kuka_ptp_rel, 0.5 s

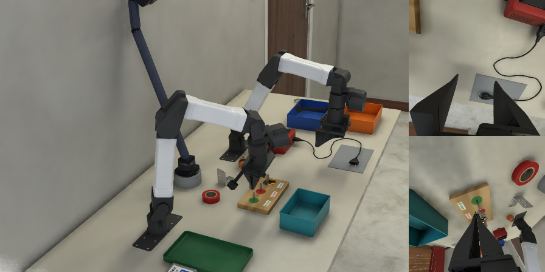R joints 36 8 102 60 65 -46, 290 -78 94, -13 43 -89, -98 7 17, 3. L joints 0 28 73 83 89 2, 398 295 111, -6 -1 -100, -3 100 -1, 75. Camera 860 -1421 975, -44 79 -43, 89 46 -5

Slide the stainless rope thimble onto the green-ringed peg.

R: PTP_REL {A1 2.31, A2 4.82, A3 -3.12, A4 -0.38, A5 -1.01, A6 0.89}
R: GRIP(1.1)
